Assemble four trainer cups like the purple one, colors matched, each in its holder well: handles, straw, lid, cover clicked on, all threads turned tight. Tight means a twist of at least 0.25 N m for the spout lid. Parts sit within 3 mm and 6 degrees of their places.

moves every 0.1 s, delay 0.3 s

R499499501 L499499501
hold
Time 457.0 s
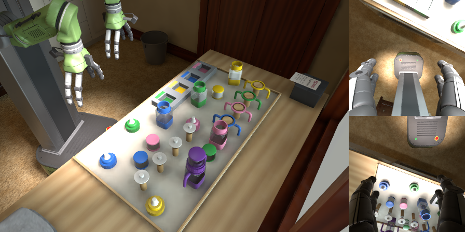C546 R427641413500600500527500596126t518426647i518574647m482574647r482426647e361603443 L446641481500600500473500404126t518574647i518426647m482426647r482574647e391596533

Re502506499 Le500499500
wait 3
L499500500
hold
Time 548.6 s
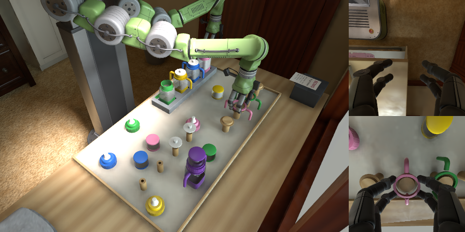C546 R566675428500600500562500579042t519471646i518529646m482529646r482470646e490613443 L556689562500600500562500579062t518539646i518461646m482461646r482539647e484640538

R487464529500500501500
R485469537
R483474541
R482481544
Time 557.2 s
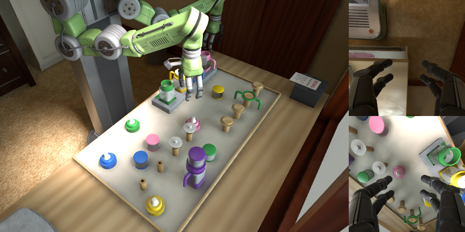C546 R515652420500600501473499596061t519462646i518538646m482538646r482462646e447617446 L555689562500600499562501579062t518539646i518461646m482461646r482539647e484640539

R481499449499484500500e499500479
R482499449499484500500e500497477
R483499449499483500500e501495476
R483500449499483500500
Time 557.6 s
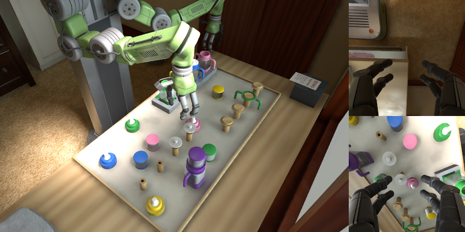C546 R506652394500600501447500585061t519462646i518538646m482538646r482462646e446615435 L555689562500600500562500579062t518539646i518461646m482461646r482539647e484641539

R484502449499484500500
R484503449499484500500
R484504449499484499500
R485508449499484499500
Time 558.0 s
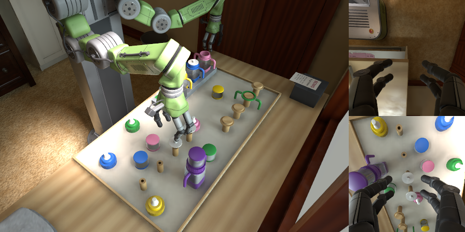C546 R498653372499600501428499569061t519462646i518538646m482538646r482462646e447612424 L555689562500600500562500579062t518539646i518461646m482461646r482539647e484640538

R485511450499484499500
R486517452499485500500
R487522455499486500500
R490527465498489499500e500511477 Le500499500
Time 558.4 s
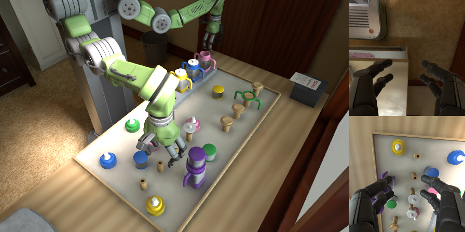C546 R492656352500600501414499552061t519462646i518538646m482538646r482462646e447610413 L555689562500600500562500579062t518539646i518461646m482461646r482539647e484640538

R493529476498492499500
R496526487499495499500
R499519494
R500513499499499500500
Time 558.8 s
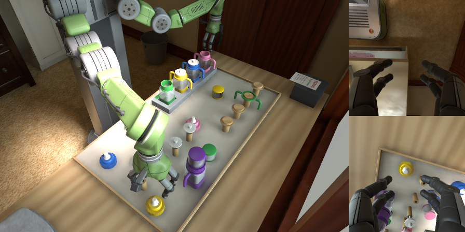C546 R487667334499600501406499535061t519462646i518538646m482538646r482462646e448610400 L555689562500600500562500579062t518539646i518461646m482461646r482539647e484640538

R500507501
R500503501
hold
hold
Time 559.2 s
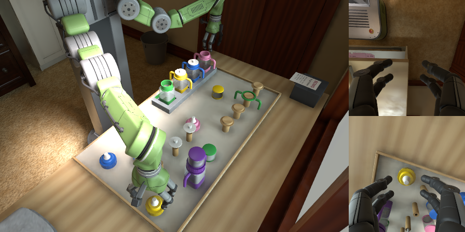C546 R486674331500600501405500531061t519462646i518538646m482538646r482462646e448614398 L555689562500600500562500579062t518539646i518461646m482461646r482539647e484640538

hold
hold
hold
R500499502
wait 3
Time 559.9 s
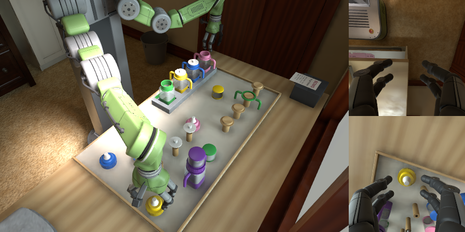C546 R486675331500600500405500531061t519462646i518538646m482538646r482462646e448614398 L555689562500600500562500579062t518539646i518461646m482461646r482539647e484640538

R499511502
R500522502
R500525501
R500522501499500499500
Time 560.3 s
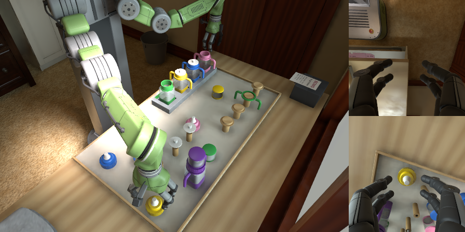C546 R486675331500600500405500531061t519462646i518538646m482538646r482462646e448614398 L555689562500600500562500579062t518539646i518461646m482461646r482539647e484640538

R499517501
R499511501
R499505500
R499502501
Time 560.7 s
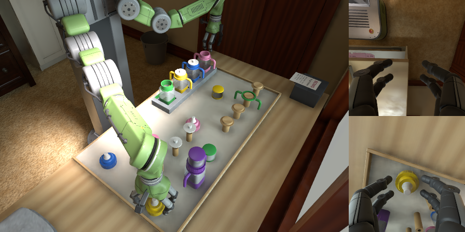C546 R487686332500600500405500531061t519462646i518538646m482538646r482462646e448619398 L555689562500600500562500579062t518539646i518461646m482461646r482539647e484640538

R499500501
hold
hold
hold
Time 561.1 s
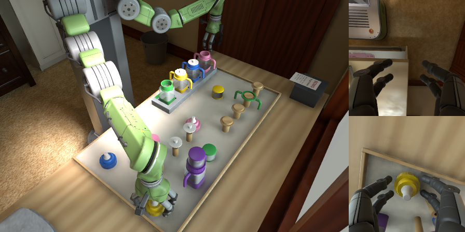C546 R487688331500600500405500531061t519462646i518538646m482538646r482462646e447621398 L555689562500600500562500579062t518539646i518461646m482461646r482539647e484640538

Rt500506500i500494500m500494500r500505500
Rt500511500i500489500m500489500r500511500
Rt500512500i500488500m500488500r500512501
Rt500511500i500489500m500489500r500511501
Rt500502499i500496499m500497499r500502499
Rt500507497i500488496m500489497r500509497
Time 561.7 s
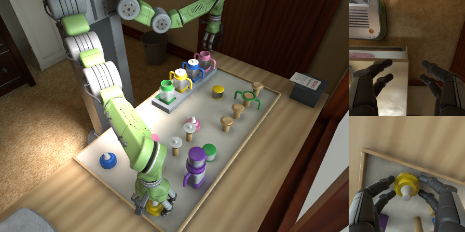C546 R486688332500600500405500531046t519469647i518531647m482531646r482469646e447621398 L555689562500600500562500579062t518539646i518461646m482461646r482539647e484640538

Rt500509497i500486496m500486496r500511496
Rt500511497i500485496m500486496r500513496
Rt499512497i500484496m500485496r500515496
Rt499513496i500482495m500483495r500517495
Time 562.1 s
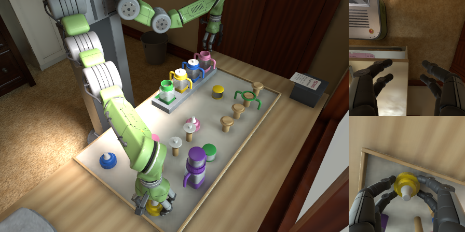C546 R486688332500600500405500531042t519471646i518529646m482529646r482471646e447621398 L555689562500600500562500579062t518539646i518461646m482461646r482539647e484640538

hold
hold
R500498501e501495499 L499498501e500499499
R500493501e501490499 L499493501e500494499
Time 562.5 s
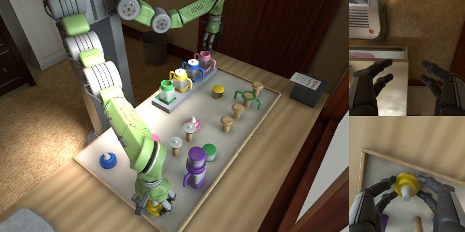C546 R486688332500600500405500531041t518471646i518529646m482528646r482472646e447621398 L555689562500600500562500579062t518539646i518461646m482461646r482539647e484640538

R499485501e501487499 L500486501e501488500
R499478501e501484499 L500480501e501484500
R499479501e501483499 L499480500e501483500
R499483501e501483499 L499483500e500484500
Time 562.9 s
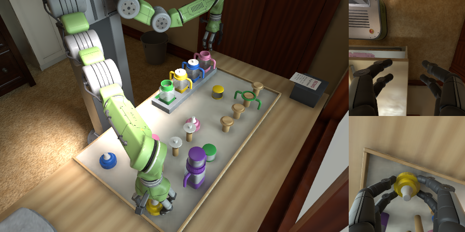C546 R487685332500600500405500531041t518471646i518529646m482528646r482472646e447618398 L555685562500600500562500579062t518539646i518461646m482461646r482539647e484637538

R499485501e501484499 L500485501e500485500
R499484501e501484498 L500484501e500485500
R500483501e501484499 L499484501e500484500
R499482501e501483499 L499483501e500484500
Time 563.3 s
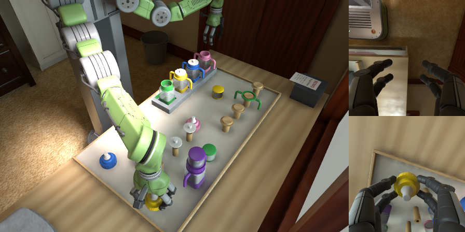C546 R487677332500600500405500531041t518471646i518529646m482528646r482472646e447610399 L555677562500600500562500579062t518539646i518461646m482461646r482539647e484630539

R499482501e501483499 L499483500e500484500
R499483501e501483499 L500484500e500484500
R499484501e501483499 L500485501e500484500
R500483501e501483499 L499484501e500484500
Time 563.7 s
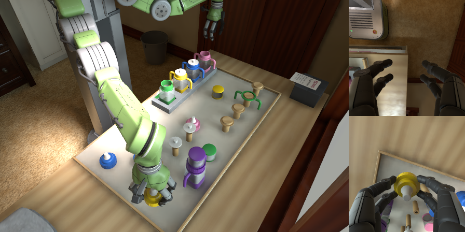C546 R487671331500600500405500531041t518471646i518529646m482528646r482472646e447605399 L555671562500600500562500579062t518539646i518461646m482461646r482539647e484625539

R500483501e501484499 L499484501e500484500
R499484501e501484499 L499485501e500485500
R499484501e501484499 L499484501e500485500
R499485501e501485499 L500485500e500485499
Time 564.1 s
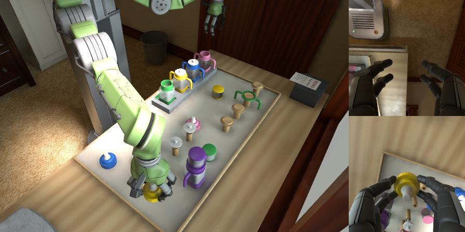C546 R487664332500600500405500531041t518471646i518529646m482528646r482472646e447598399 L555664562500600500562500579062t518539646i518461646m482461646r482539647e484617539

R499490501e501486499 L500490500e499488499
Re501492499 Le499494499
hold
L499500501
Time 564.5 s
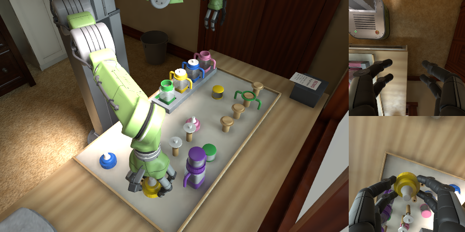C546 R487657331500600500405501531041t518471646i518529646m482528646r482472646e447591398 L555658562500600500562500579062t518539646i518461646m482461646r482539647e484611539

hold
hold
R501494510500496500500
R502490521500492500500
R504488532500488500500
